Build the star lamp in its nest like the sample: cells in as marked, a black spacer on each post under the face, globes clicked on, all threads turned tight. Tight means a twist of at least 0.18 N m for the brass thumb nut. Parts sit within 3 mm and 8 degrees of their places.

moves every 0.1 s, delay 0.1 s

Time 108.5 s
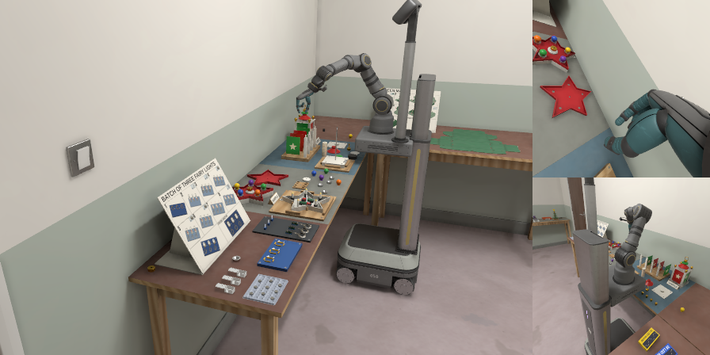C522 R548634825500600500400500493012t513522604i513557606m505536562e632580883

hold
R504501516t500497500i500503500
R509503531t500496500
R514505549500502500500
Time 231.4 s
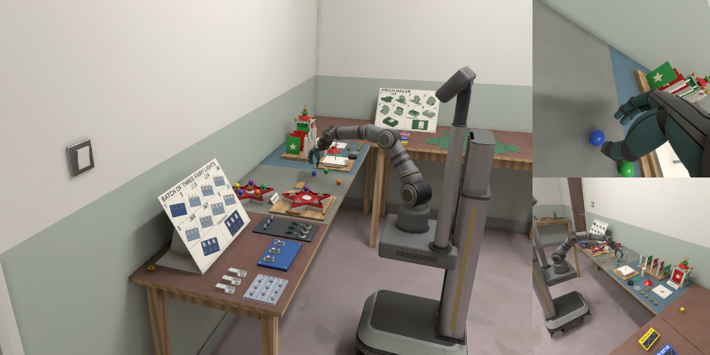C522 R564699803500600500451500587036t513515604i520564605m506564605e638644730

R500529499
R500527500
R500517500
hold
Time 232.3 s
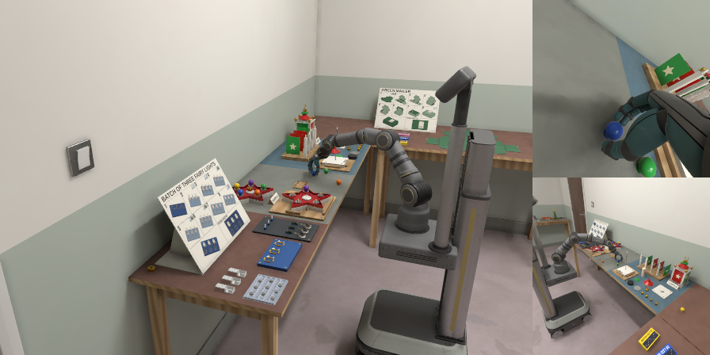C522 R564710803500600500451500587032t513517604i520562605m506562605e636645731

Rt500503500i500495500m500495500
Rt500503500i500495500m500495500
Rt500503500i500495500m500495500
Rt500499500i500494500m500495500
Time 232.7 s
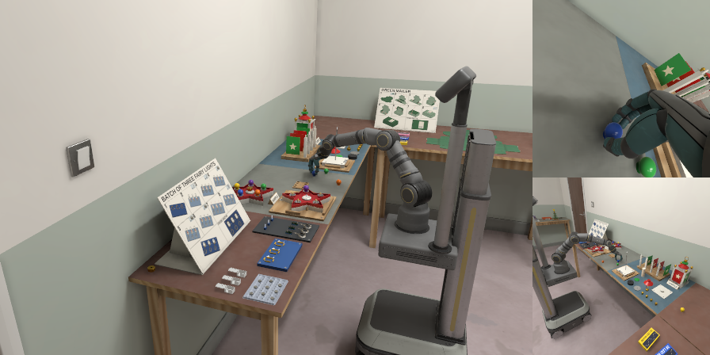C522 R564710803500600500451500587022t513521604i520556606m506556605e636645731

Rt500503499i500498499m500499499
Rt501510497i499496498m500497498
Rt501518495i499495497m499495497
Rt501518495i499493498m499493497
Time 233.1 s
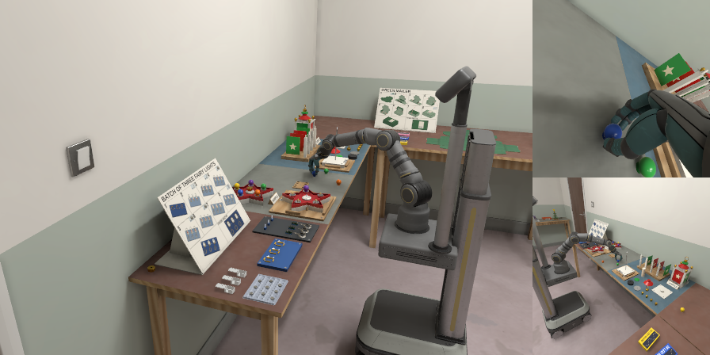C522 R564710803500600500451500587020t513521604i520553605m506554605e636645731

Ri499492498
hold
Ri498491497m500492497
hold
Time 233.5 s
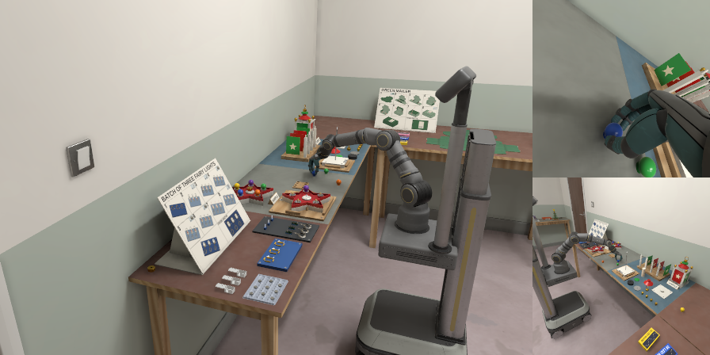C522 R564710803500600500451500587017t513523604i520553605m505554605e636645731

hold
R499485499
R498470494
R494461477500502500500
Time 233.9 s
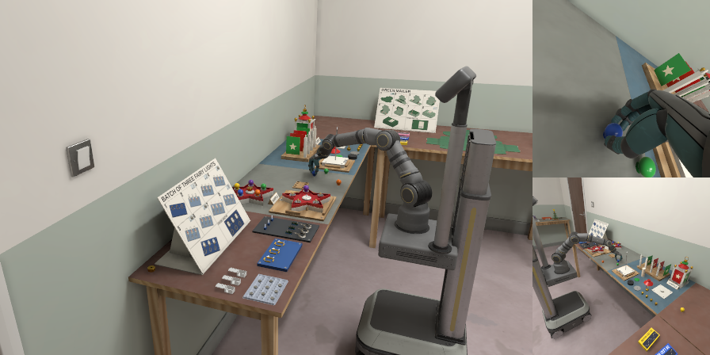C522 R564708803500600500451500587017t513523604i520553605m505553604e637645731

R488465458500503499500
R483475441500504499500
R482486433500504499500
R481493428500505500500
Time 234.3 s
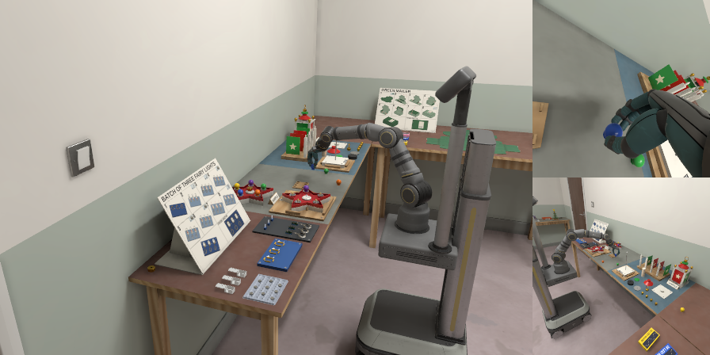C522 R560696790500600500454500589017t513523604i520553605m505553604e637639722

R480495427500506500500
R480495427499506500500e500493478
R480495428499506500500
R480495428500506500500
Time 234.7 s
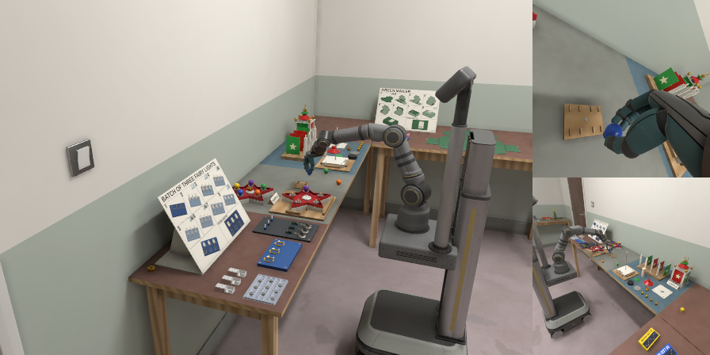C522 R553693762500600500460500592017t513523604i520553605m505553604e638634710

R480495428500505500500
R480495428500505500500
R480495428499505500500
R481495429499505499500
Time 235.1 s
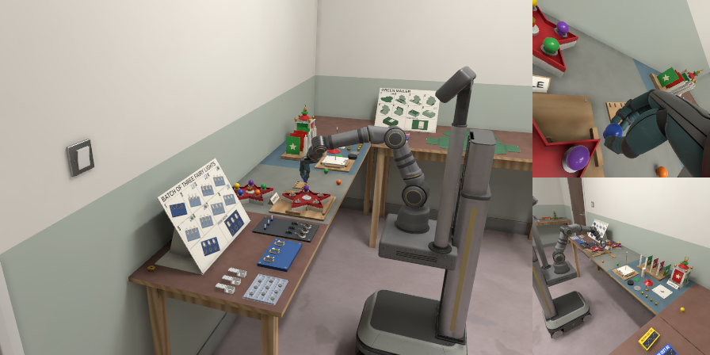C522 R546691734500600501467499594017t513523604i520553605m505553604e635634704

R482495432499504499500
R484497440500503500500
R486499449
R490505464
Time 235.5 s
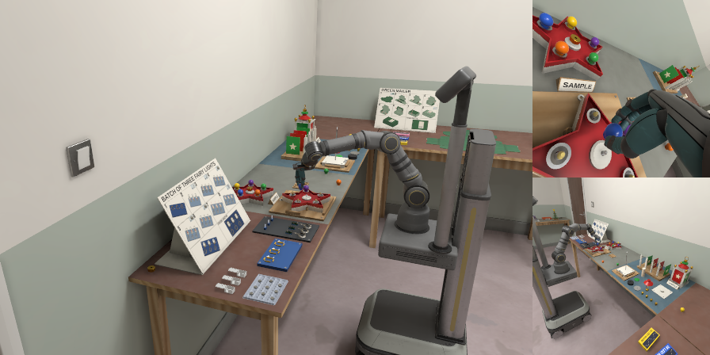C522 R539690708500600500472500596017t513523604i520553605m505553604e626638698

R493509477
R497508489
hold
hold
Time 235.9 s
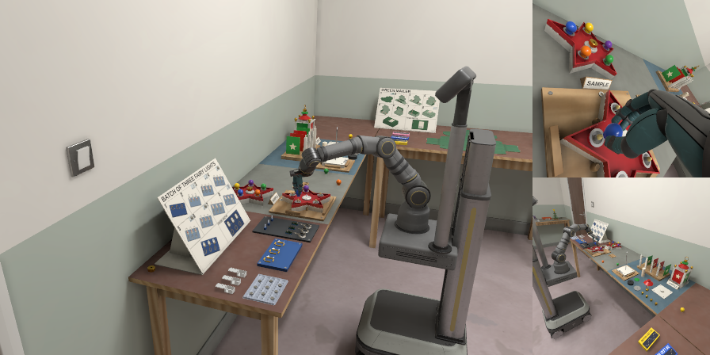C522 R536692697500600500473500596017t513523604i520553605m505553604e622641694

Rt500516495i499492498m500494498
hold
hold
hold
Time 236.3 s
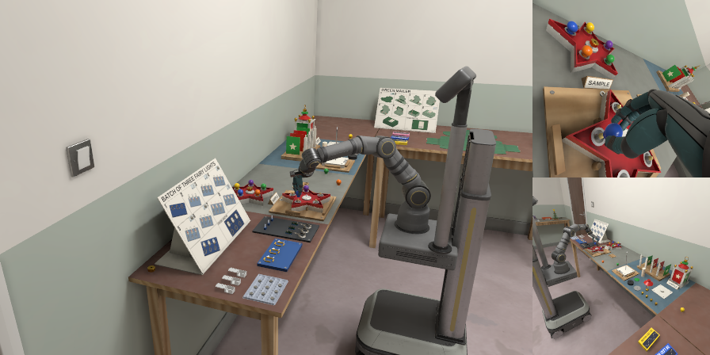C522 R536692697500600500473500596017t512523604i520553605m505553605e622641694

R500500502
hold
hold
R500499501
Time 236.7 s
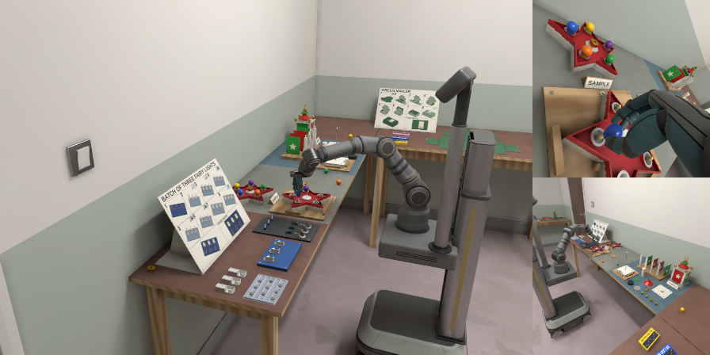C522 R536692697500600500473500596017t512523604i520553605m505554605e622641694

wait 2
R500501501
R500503501499500500500
R499504502
R499505502499500499500
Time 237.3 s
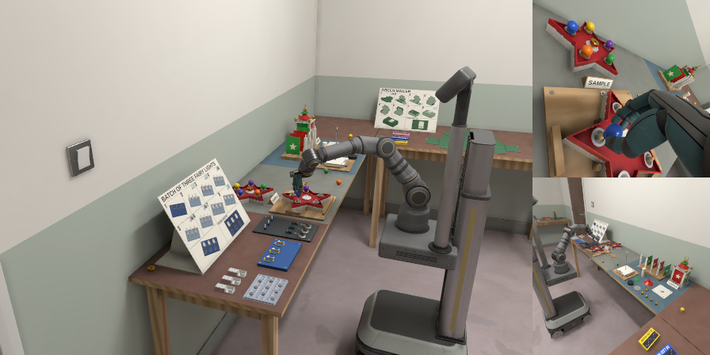C522 R536693698500600500473500596017t512523604i520553605m505554605e622641694

R499505502499500499500
R500506501
R500505501
R500506501
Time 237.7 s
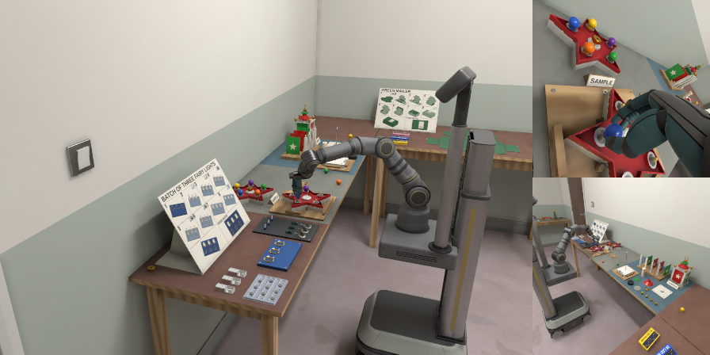C522 R536695698501600499473501596017t512523604i520553605m505554605e621642694

R500506501
R500506501
R500505501t502516495m500493497
R500505501
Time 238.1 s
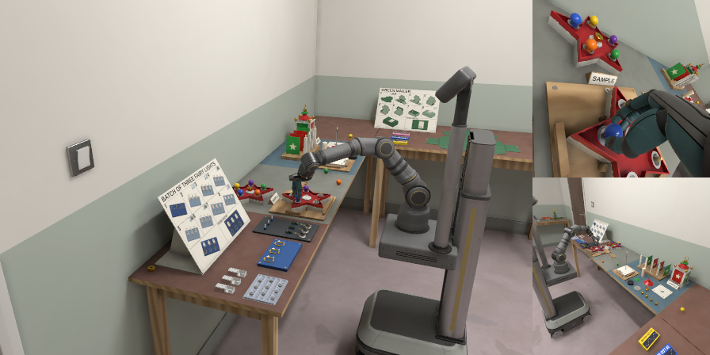C522 R536698698501600499473501596017t512523604i520553605m505554605e621642695

R500504501
hold
R500502501
hold
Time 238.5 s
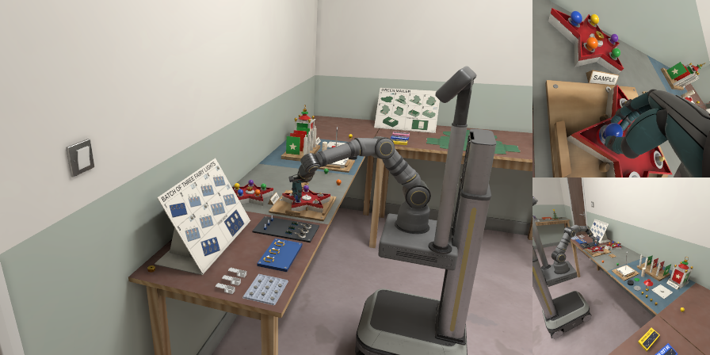C522 R536699698501600499473501596017t513523604i520553605m505553605e620642695

hold
R500503500t503524491i498487495m500489496
R500505500t504530487i497484494m500486494
R500507501t504531486i497483493m499485493
R500509501
R500511501
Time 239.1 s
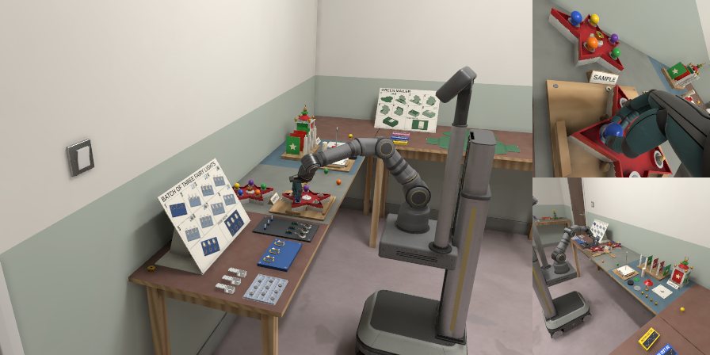C522 R536699698500600499473501596016t513524604i520552605m505553605e620642695

R500512501
R500514501
R500515501
Re497504504
